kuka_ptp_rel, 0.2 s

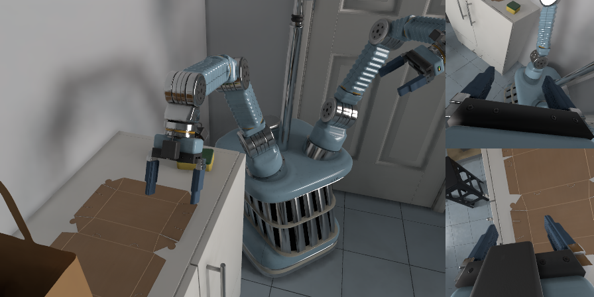R joints 8 6 -35 61 -10 69 0, 415 -651 87, 39 -36 -85, -72 -70 -3, 94. L joints -20 4 -5 82 39 102 103, 350 68 165, -31 -78 -54, -95 28 13, 94. Torso joints 236. Camera 950 -808 593, -72 38 -58, 47 88 -1

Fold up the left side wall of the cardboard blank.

R: PTP_REL {A1 0.17, A2 -0.04, A3 -0.01, A4 0.15, A5 0.13, A6 -0.40, A7 -0.44}
